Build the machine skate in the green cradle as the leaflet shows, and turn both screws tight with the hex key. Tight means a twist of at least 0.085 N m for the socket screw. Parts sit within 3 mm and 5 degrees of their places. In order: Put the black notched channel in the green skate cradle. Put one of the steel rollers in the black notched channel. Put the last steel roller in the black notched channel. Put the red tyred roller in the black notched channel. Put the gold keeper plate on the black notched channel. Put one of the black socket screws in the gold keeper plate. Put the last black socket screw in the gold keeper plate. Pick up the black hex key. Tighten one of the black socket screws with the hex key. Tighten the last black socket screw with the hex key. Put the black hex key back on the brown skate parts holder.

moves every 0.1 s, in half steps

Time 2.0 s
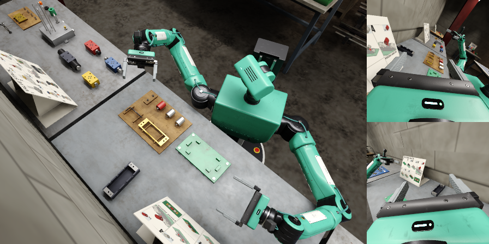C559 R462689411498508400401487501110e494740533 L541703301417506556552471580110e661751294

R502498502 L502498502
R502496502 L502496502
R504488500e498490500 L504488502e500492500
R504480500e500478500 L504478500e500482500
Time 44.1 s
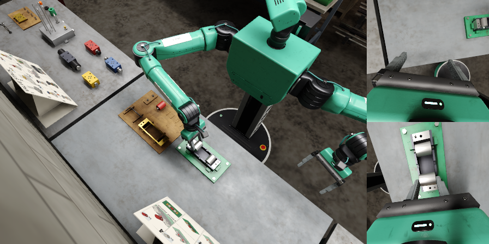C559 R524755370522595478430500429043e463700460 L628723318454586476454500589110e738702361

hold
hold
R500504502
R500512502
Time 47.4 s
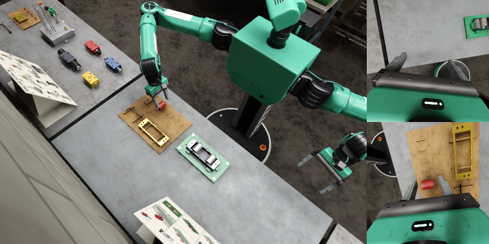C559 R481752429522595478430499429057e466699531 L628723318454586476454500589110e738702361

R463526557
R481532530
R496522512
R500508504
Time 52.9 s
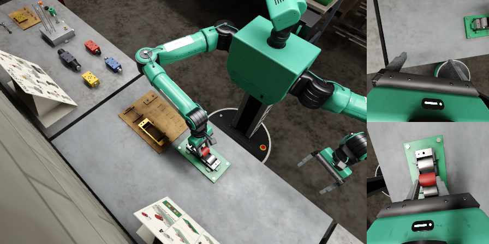C559 R531755362522595478430500429043e467701449 L628723318454586476454500589110e738701362

hold
hold
R498498506
hold
hold
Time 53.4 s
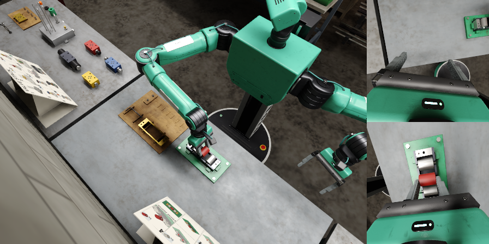C559 R531755362522595478430500429043e466701450 L628723318454586476454500589110e738701362

hold
R500504502500498500500
R500512502
R500518502e500508500
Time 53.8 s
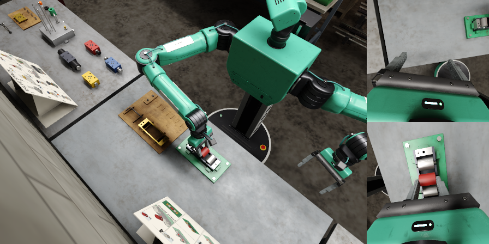C559 R531757362522595479430500428043e467701450 L628723318454586476454500589110e738701362

R500518502e500506500
R500518502e500506500
R500516502
hold
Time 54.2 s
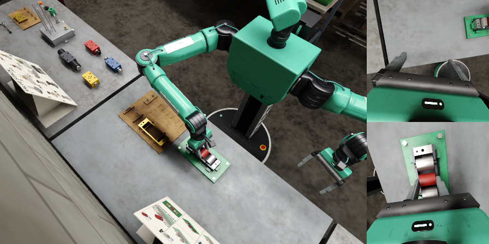C559 R531761362522595479431500428043e467703450 L628723318454586476454500589110e738701362

R500502504500500500514
hold
hold
hold
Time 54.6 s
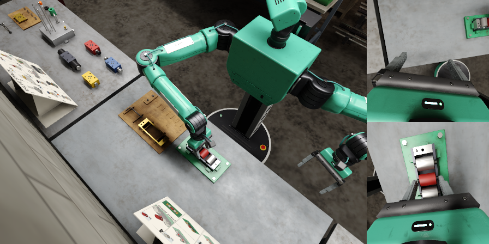C559 R531761362522595479431500428057e467703450 L628723318454586476454500589110e738701362

hold
hold
R494478508
R484458516
R457452531
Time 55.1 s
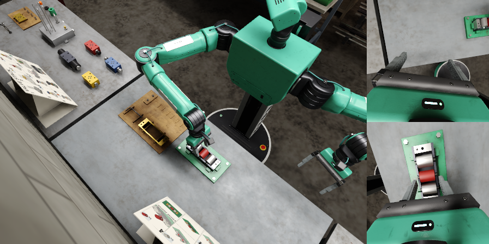C559 R529756364522595479431500428057e466701452 L628723318454586476454500589110e738701362

R433458543502500502515
R415474550
R411492552
R409500552502500502500
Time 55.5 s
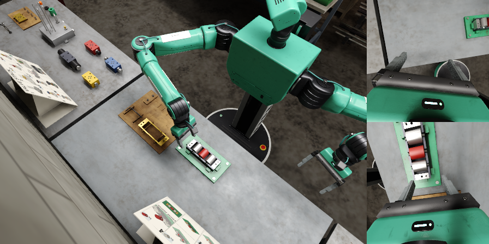C559 R511752374521596479430500428072e461699467 L628723318454586476454500589110e738701362

R409502550e486496572
R409504550502500502500
R409504552
R407506552502502502500
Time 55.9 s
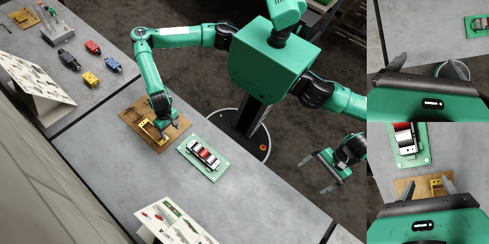C559 R491753384520596480430500428072e458699483 L628723318454586476454500589110e738701362

R409506552
R411512550502500502500
R417520546
R441530533
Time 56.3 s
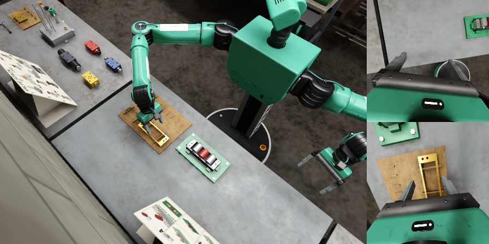C559 R473756394519596481430500429072e458700495 L628723318454586476454500589110e738701362

R470534517500500502500e502508514
R490524506e500502500 Le498502496
R500506502500500502500
hold
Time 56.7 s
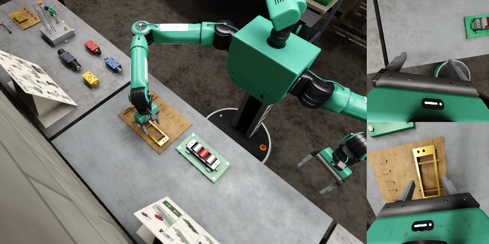C559 R470760395518597482430500428072e458702497 L628723318454586476454500589110e738702362

hold
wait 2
R502500500
hold
hold
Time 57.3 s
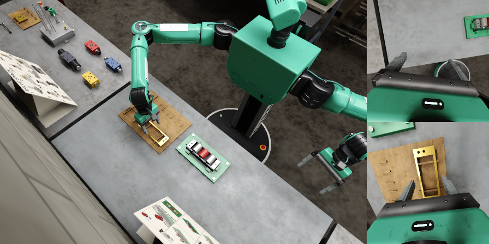C559 R471760394518597482430499428072e458701497 L628723318454586476454500589110e738702362

hold
R504514498
R506528494
R506532494
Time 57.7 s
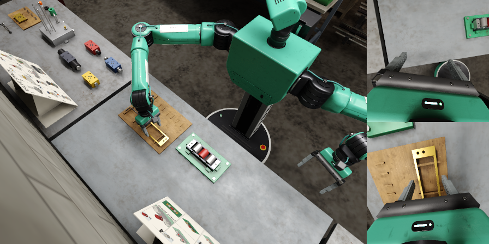C559 R471764394518597482430500428072e458703496 L628723318454586476454500589110e738702362

R504526496
R504516498
hold
hold
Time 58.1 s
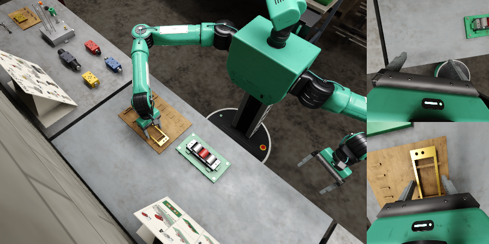C559 R472767393518597482430500428072e458704495 L628723318454586476454500589110e738702362

R500498502500500500460
R500500502500500500460
R500500502500500500460
R502500502500500500490
R502500502500500500490
R502500502500500500490
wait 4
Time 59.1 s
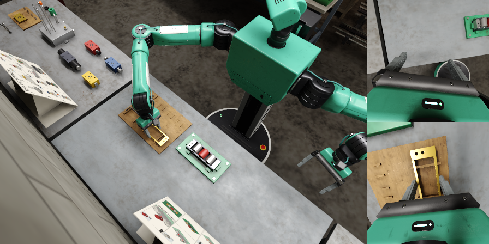C559 R472767393518597482430500428059e458704495 L628723318454586476454500589110e738702362

R500480502
R502458500
R510440496
R526440491
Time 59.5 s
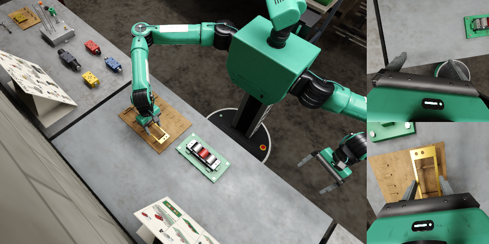C559 R473759392518597482430500429059e458702495 L628723318454586476454500589110e738702362

R551448475
R571462462e499484448
R585478456e499484440
R589490454
